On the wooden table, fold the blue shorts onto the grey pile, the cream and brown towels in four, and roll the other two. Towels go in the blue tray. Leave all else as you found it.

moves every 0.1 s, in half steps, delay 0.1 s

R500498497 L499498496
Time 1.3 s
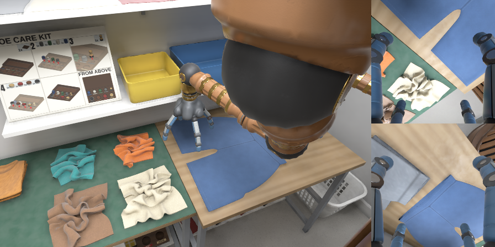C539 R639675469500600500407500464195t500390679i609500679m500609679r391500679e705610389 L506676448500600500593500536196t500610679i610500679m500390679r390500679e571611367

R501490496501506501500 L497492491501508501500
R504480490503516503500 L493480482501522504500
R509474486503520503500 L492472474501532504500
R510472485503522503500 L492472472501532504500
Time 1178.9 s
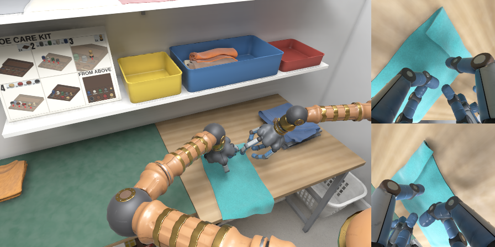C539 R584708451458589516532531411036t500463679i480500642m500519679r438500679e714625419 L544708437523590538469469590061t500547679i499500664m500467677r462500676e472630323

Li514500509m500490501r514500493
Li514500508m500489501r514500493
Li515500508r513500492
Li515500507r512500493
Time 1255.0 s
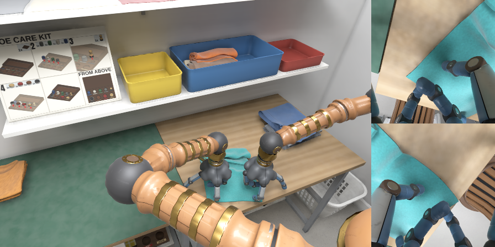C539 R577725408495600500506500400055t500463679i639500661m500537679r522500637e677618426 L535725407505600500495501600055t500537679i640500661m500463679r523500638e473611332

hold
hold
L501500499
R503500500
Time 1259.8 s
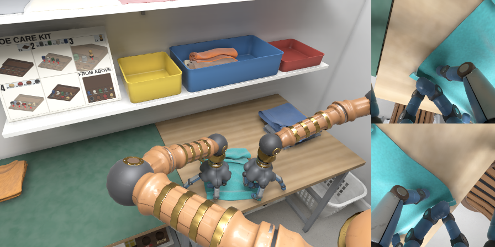C539 R577726408495600500506500400026t500477679i639500661m500523679r522500637e677619426 L535726408505600500494500600025t500522679i640500661m500477678r523500638e473613332

Lt500486497m500510497
hold
Lt500485495m500510497
Lt500483492m501511496
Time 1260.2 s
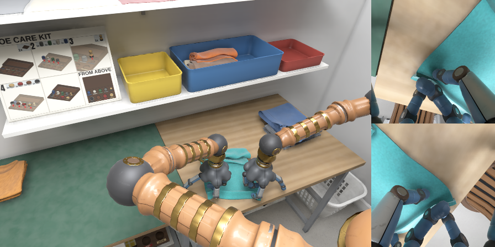C539 R577726408495600500506500400025t500477679i639500661m500522679r522500637e677619426 L535727408505600500494500600009t500511677i640500661m499483677r523500638e473613332

Lm501511495
Lt500487493m501512494
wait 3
Rt500515496m500489496
hold
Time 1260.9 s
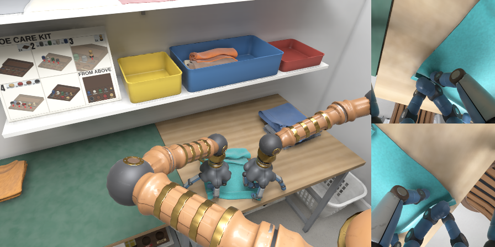C539 R577726408495600500506500400025t500477679i639500661m500522679r522500637e677619426 L535726407505600500495500600003t500506675i640500661m499483678r523500638e473613332

Rt500515495m500489496
Rt500517492m500489495
Rm500489495
hold
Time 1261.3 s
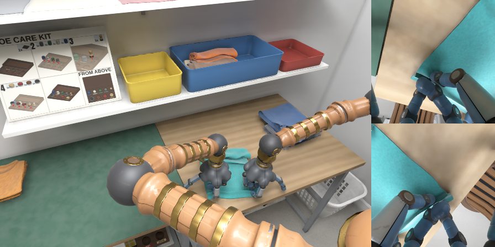C539 R577726408495600500506500400002t500492675i639500661m500514676r522500637e677620426 L535726407505600500495500600003t500505675i640500661m499483678r523500638e473613332

Rm500488494
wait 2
R504492499 L504494501
R506484500500498500500 L506486503500498500500
R506482503 L506480503500496500500e501488504
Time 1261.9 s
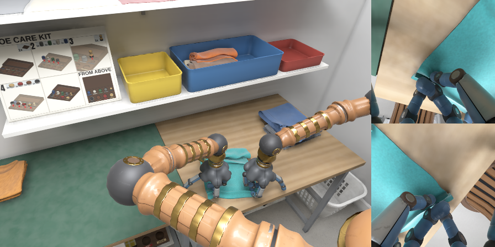C539 R578726408495600500506500400001t500494676i639500661m500514677r522500637e678619426 L535726408505600500495500600003t500505675i640500661m499483678r523500638e473612332

R507484502500496500500 L507478502e501488504
R516488499500494500500 L517486495501496501500e503494506
R524494499500492500500 L526492486501492501500e506500509
R530496499500492500500 L530494482500490500500e506502509
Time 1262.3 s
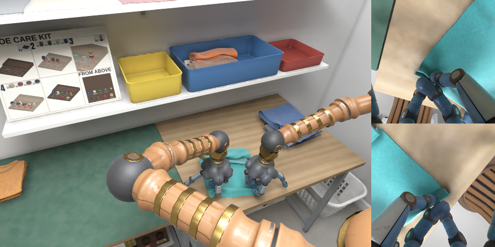C539 R579723409495600500509500400001t500494676i639500661m500514677r522500637e680617426 L537723408505600500492500600003t500505675i640500661m500483678r523500638e473610333

R530496499500492500500 L530496482500490500500
R530496499500490500500 L530496482500492500500
R528496500500490500500e523486500 L530496482500492500500
R527496499499492499500 L530496482500492500500
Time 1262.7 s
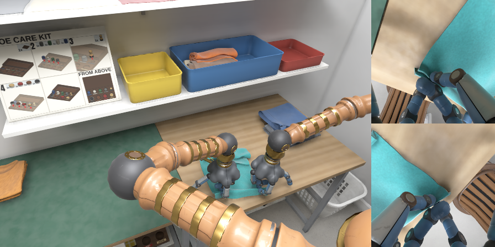C539 R586722409495600500516501401001t500494676i639500661m500515677r522500637e686615426 L543722404505600501484500599003t500505675i640500661m500483678r523500638e474610334

R525496497499492499500 L528496483500492500500
R518498499 L519498490
L507498496500498500500
hold
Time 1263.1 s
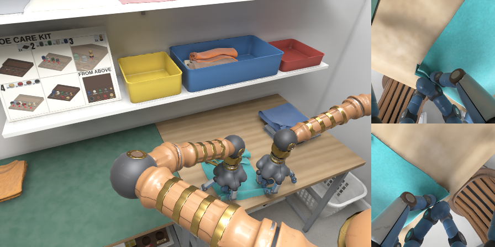C539 R591721409495600499521500402001t500494676i639500661m500515677r522500637e690613426 L549721401505600501479500598003t500505675i640500661m500483678r523500638e475610335

hold
R504498490 L501498499
R507496485 L506496500
R510496482 L507496499500502500500
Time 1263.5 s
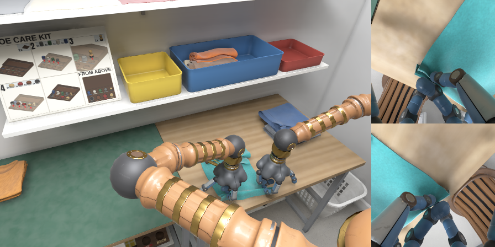C539 R591721408495600499521500402001t500494676i639500661m500515677r522500637e690613426 L549721401505600501479500598003t500505675i640500661m500483678r523500638e475610335

R510496482501502501500 L507496499
R509496483 L506496500
R507496482 L506496500
R507496482 L506496497500502500500
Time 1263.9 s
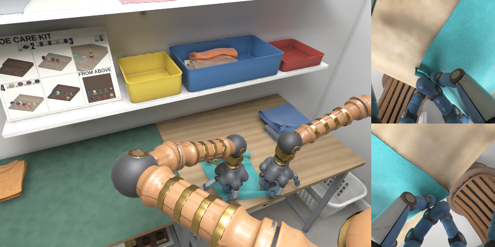C539 R593721404494600499520501402001t500494676i639500661m500515677r522500637e692613426 L550721401505600501480500598003t500505675i640500661m500483678r523500638e475610336

R509496483 L506496497
hold
R503498497
hold
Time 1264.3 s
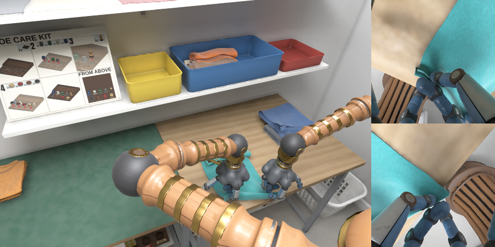C539 R594720402494600499520501402001t500494676i639500661m500515677r522500637e692613426 L551720401505600501480500598003t500505675i640500661m500483678r523500638e475610336

hold
R500500497 L501500499
R501506499500498500500 L501508496500496500500
R501512501500494500500 L503518494500492500500
